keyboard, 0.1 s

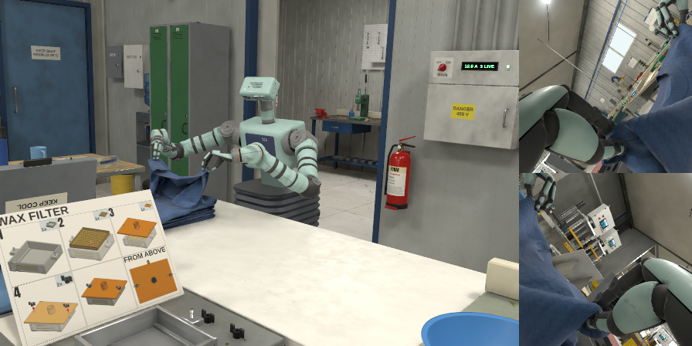R -434 367 2142, -3 74 -67, 15 -66 -73, 1, tips 13 29 106, 19 42 106, 5 43 106. L -201 367 1934, -66 74 -11, 75 66 -6, 0, tips 13 -30 105, 18 -43 106, 1 -41 106. Base. Camera 1386, 1 19 98, 100 -3 0

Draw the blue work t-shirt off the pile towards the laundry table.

R> f1 s1 x1 L> a1 f1 s1 B -27 0 0.0
